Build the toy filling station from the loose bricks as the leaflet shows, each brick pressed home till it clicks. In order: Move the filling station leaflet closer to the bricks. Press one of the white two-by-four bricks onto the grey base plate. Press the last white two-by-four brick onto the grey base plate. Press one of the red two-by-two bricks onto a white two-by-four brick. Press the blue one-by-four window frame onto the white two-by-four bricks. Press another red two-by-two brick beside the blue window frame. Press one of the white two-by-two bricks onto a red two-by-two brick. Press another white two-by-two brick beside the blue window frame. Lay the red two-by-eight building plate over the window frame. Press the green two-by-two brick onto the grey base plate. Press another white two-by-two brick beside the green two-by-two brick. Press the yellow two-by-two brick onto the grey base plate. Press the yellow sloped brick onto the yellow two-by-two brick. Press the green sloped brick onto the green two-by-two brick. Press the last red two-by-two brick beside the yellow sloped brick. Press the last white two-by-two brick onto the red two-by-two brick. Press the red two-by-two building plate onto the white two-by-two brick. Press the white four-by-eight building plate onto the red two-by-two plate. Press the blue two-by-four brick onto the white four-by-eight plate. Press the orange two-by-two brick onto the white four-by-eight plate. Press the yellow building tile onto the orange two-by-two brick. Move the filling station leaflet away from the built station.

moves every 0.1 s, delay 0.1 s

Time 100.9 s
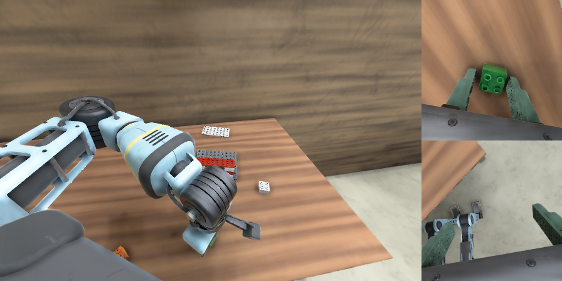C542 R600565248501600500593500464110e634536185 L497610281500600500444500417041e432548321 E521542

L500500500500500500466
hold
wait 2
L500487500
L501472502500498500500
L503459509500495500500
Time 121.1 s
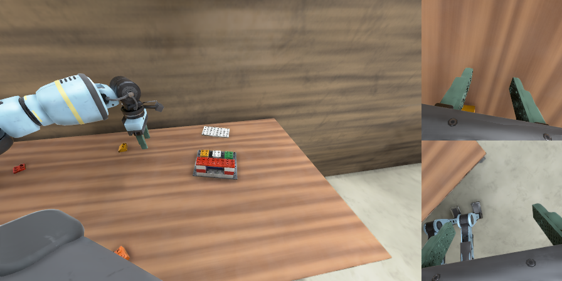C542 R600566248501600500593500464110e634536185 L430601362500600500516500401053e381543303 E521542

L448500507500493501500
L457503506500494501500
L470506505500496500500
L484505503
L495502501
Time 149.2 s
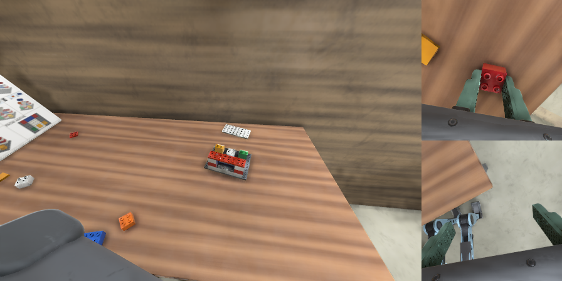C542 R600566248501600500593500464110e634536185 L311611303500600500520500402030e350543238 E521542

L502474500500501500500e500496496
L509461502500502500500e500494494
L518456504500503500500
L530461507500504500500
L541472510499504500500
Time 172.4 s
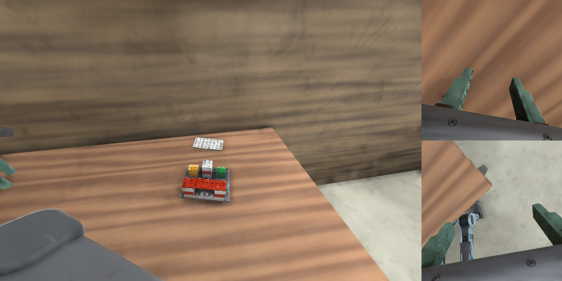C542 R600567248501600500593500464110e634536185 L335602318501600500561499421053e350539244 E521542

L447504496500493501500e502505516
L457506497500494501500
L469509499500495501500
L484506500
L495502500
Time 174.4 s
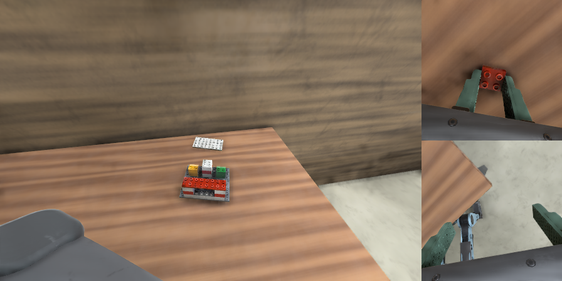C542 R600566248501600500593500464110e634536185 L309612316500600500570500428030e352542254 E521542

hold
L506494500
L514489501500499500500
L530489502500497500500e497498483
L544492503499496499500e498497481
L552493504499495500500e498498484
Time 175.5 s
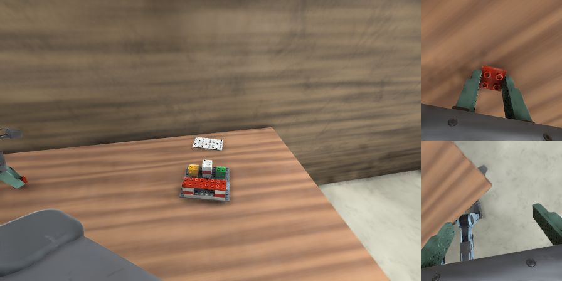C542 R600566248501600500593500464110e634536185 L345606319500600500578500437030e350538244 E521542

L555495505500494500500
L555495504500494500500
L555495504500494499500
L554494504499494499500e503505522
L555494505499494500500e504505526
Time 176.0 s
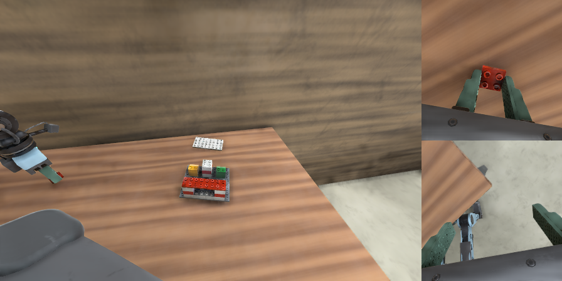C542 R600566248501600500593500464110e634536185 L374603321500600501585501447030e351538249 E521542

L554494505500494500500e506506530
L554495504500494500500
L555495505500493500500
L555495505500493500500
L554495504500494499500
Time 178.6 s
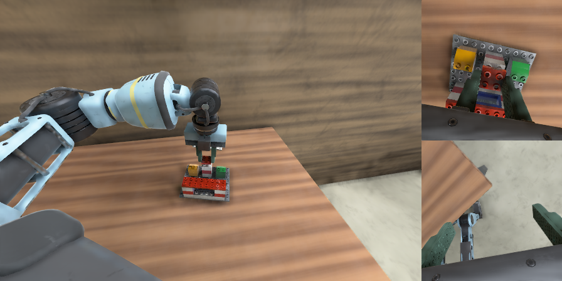C542 R600566248501600500593500464110e634536185 L495593331500600500599500490030e419543320 E521542

L501507501
L500506500
hold
hold
L499506500
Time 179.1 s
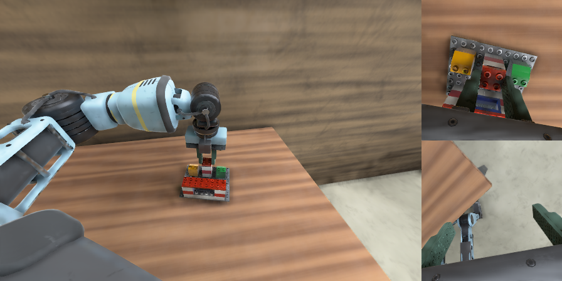C542 R600566248501600500593500464110e634536185 L495595331501600501600500491030e419545320 E521542

L499510500499500500500
L499513500
L498515500498500501500
L498514500
hold
hold
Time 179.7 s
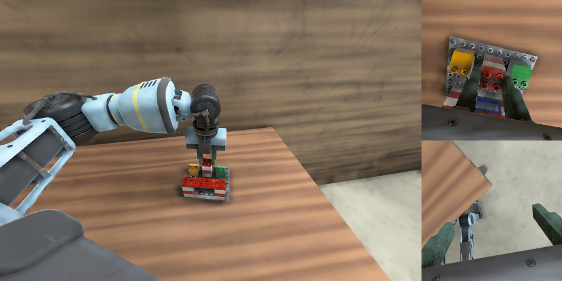C542 R600566248501600500593500464110e634536185 L495596331501600501600499490030e419546321 E521542

L499508500499500501500
L499502500500500501510
L499501500
hold
L500499500500500500500
hold
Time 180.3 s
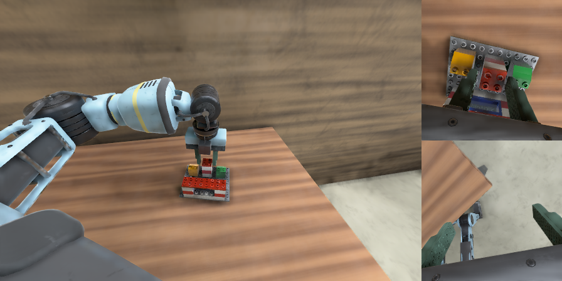C542 R600566248501600500593500464110e634536185 L495597331500600501600500490040e419545320 E521542

hold
L500500500
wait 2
L500494502
L501489506500498500540
L502492515500490500540
L503500523500480500540
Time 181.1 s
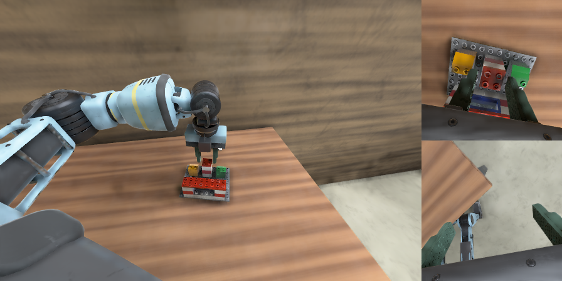C542 R600566248501600500593500464110e634536185 L495594332500600501600500492045e419544320 E521542

L503505528500473500500
L503506528500470500500
L503506527500469500500
L503506526500469500500
L502507526500469500500
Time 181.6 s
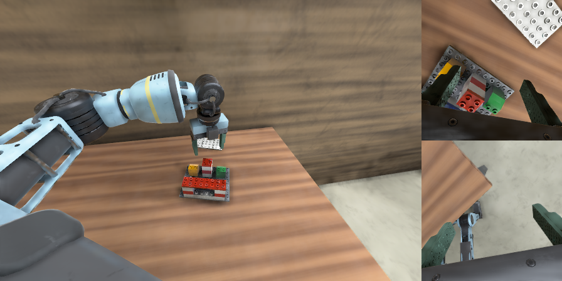C542 R600566248501600500593500464110e634536185 L497596346500600501592500538085e425545321 E521542

L503507527500469500500
L503507527500470500500
L503507526501470500500e517499501
L503508525501469500500
L503509525500470500500
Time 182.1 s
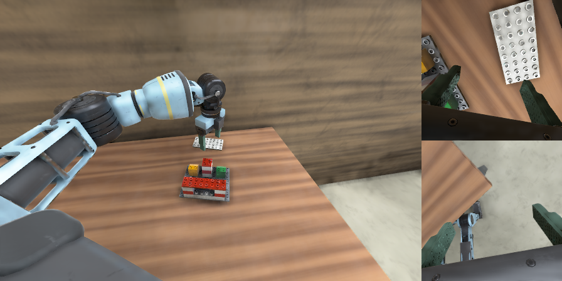C542 R600566248501600500593500464110e634536185 L498600360500600500556500583085e432547321 E521542

L502512523500474500500
L502511519500478500500
L501507510500487500500
hold
L500500500501500500500
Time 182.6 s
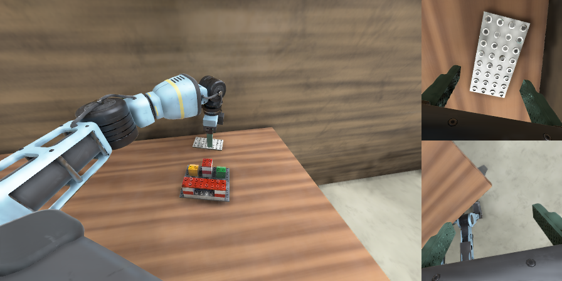C542 R600566248501600500593500464110e634536185 L499605371500600499516501599085e441549321 E521542

hold
hold
L500507501500501500492
L501515501
L502519500
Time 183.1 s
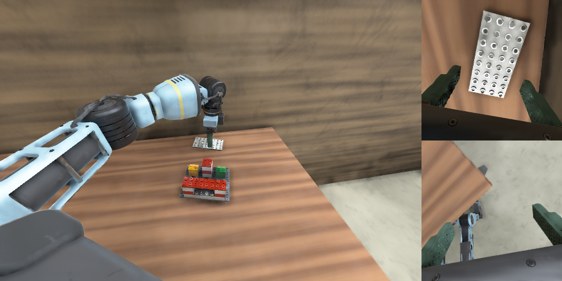C542 R600566248501600500593500464110e634536185 L499606371500600500516500599082e441549321 E521542

L502517500
L501511501
hold
L500500500
L500500499500501500460
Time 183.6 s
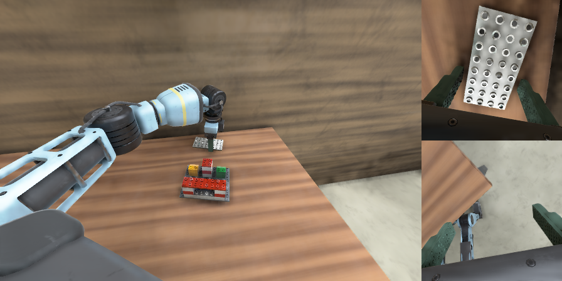C542 R600566248501600500593500464110e634536185 L500613371500600500517500599077e443552320 E521542

L500500500500500500460
L500500500500500500460
L500500500500500500490
L500500500500500500490
L500500500500500500490
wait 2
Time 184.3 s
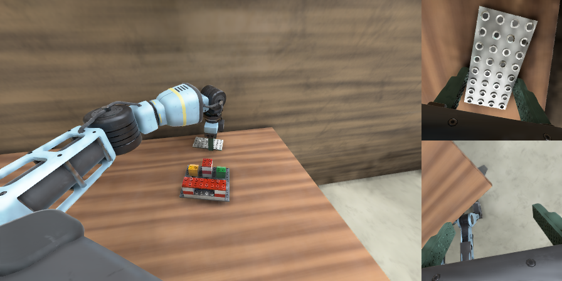C542 R600566248501600500593500464110e634536185 L500613371500600500517500599062e443552320 E521542

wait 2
L500489500500502500500
L500477498500506500500
L499465494500516500500
L498461488500525500500
L497463479500529500500
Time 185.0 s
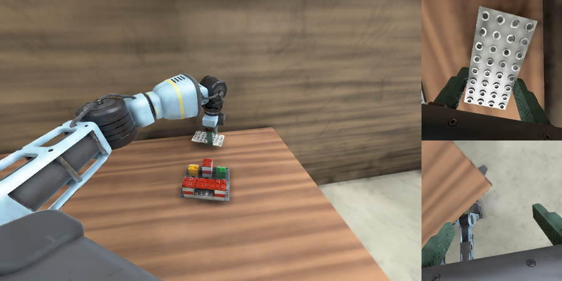C542 R600566248501600500593500464110e634536185 L500602369500600500533500594062e441548321 E521542

L496471471500530500500
L495480464499530500500
L495489459499530500500
L495495456499530500500
L495498456500530500500
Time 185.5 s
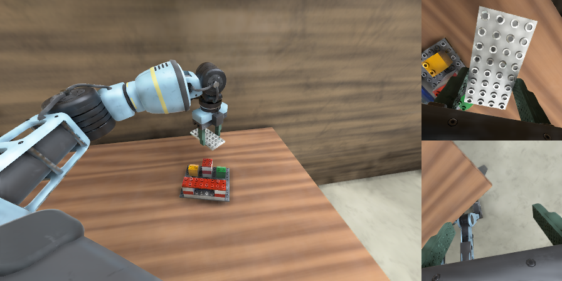C542 R600566248500600500593500464110e634536185 L498590351500600501578499562062e429543321 E521542

L495500456499530500500e483498498
L495500456499529500500
L495501456499529500500
L495503457499529500500
L496505465500524500500
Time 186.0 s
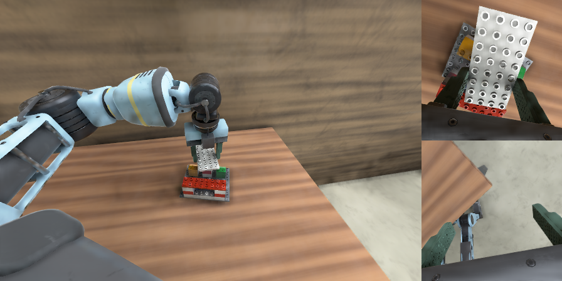C542 R600566248500600500593500464110e634536185 L495590328500600501599500512062e419543320 E521542

L497506474500517500500
L499505486499509500500
hold
hold
L500500500500500500500
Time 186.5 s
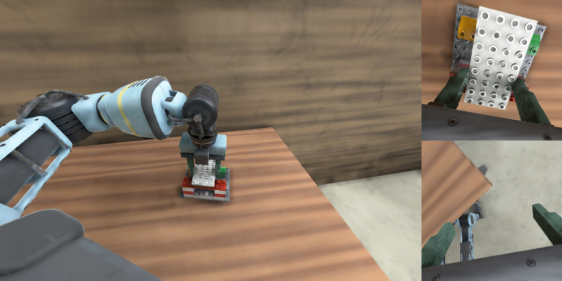C542 R600566248501600500593500464110e634536185 L494592318501600500600499490062e417545320 E521542

hold
L501503501501500501500
L502506501
L501507501
L500505501
hold
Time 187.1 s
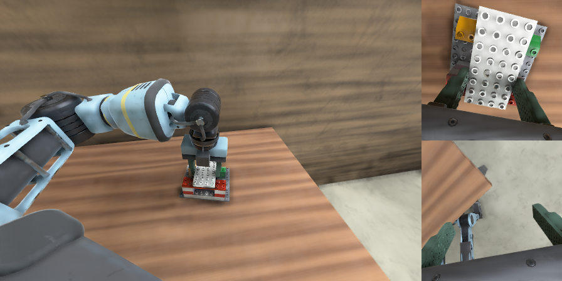C542 R600566248501600500593500464110e634536185 L494594318500600501599501490062e418545320 E521542

L500502500
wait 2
L500507500
L499511500499500501500
L499515500
L498519500
L498523500499500501500
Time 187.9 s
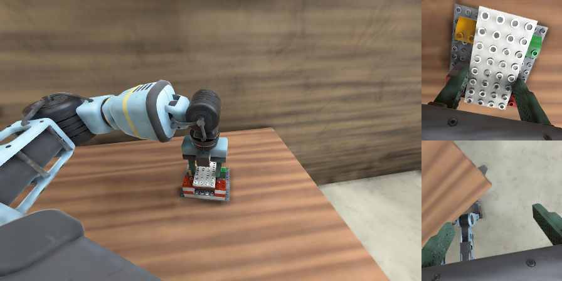C542 R600566248501600500593500464110e634536185 L494595319499600500599501490062e418546321 E521542

L498527500498500502500
hold
L497522500
hold
hold
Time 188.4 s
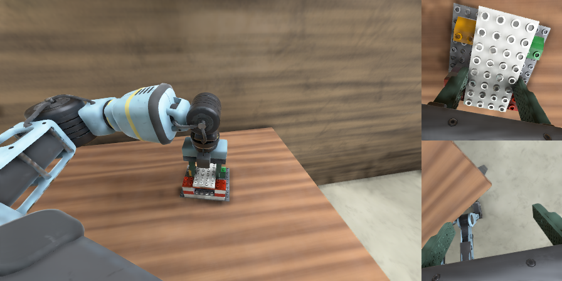C542 R600566248501600500593500464110e634536185 L494597319499600500600501490062e419547321 E521542

L499511500500501500500
L500503500501501500510
L500501500
hold
hold
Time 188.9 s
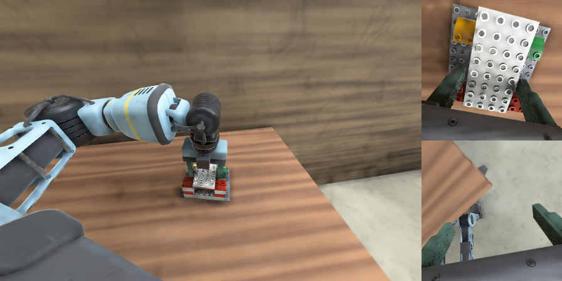C542 R600566248501600500593500464110e634536185 L494597319499600501599501490072e418547320 E521542

hold
hold
L500492500
L498485500500501500481
L493484499500506499500e494489499
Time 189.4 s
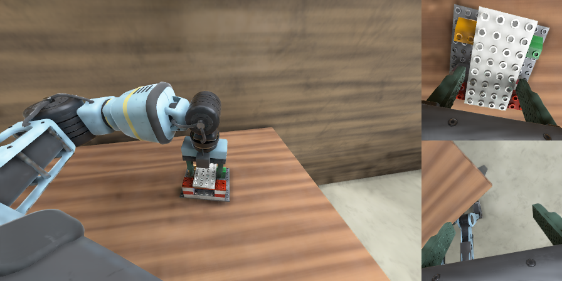C542 R600566248501600500593500464110e634536185 L494594319499600501599501489072e418546320 E521542

L488488498500511499500
L484490497499514500500
L483492497499516500500
L483494497500517500500
L483495497500516500500
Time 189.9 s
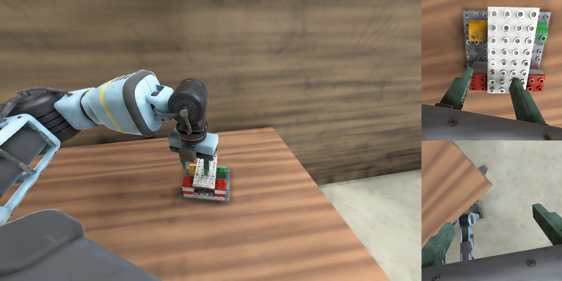C542 R600566248500600500593500464110e634536185 L487588317500600501594500467053e412542319 E521542

L483495497499514500500
L485496498499512500500
L491498499500507500500
hold
hold
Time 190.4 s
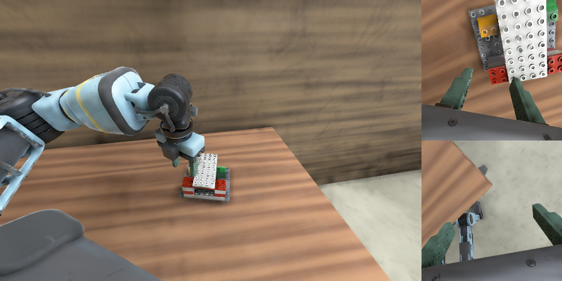C542 R600566248501600500593500464110e634536185 L480586316500600501586500448053e404542316 E521542

hold
B498498503
B494493513
B488487527
L500499498 B482480541
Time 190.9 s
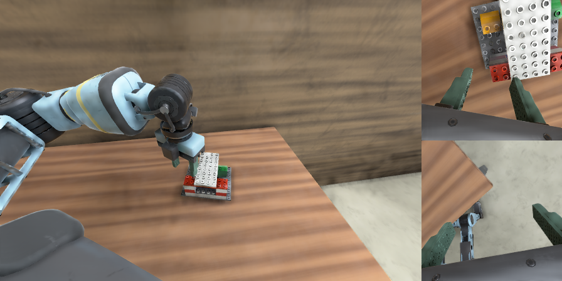C542 R600565248501600500593499464110e634536183 L480586316500600500586500449053e405542317 E521542

L500499498 B477474553
B474469562
B471465568
B470463571
B469463572
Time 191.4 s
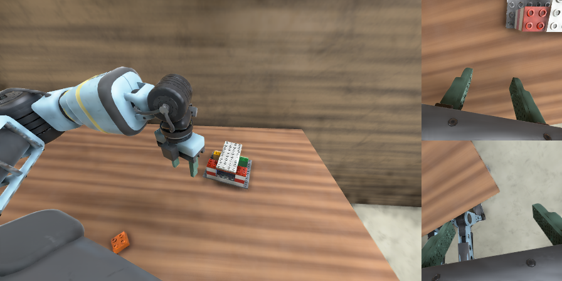C542 R600566248501600500593499464110e633536183 L480586316500600500586500449053e406542320 E521542

B471466569
B473469564
B477473555
B481478544
B487485530
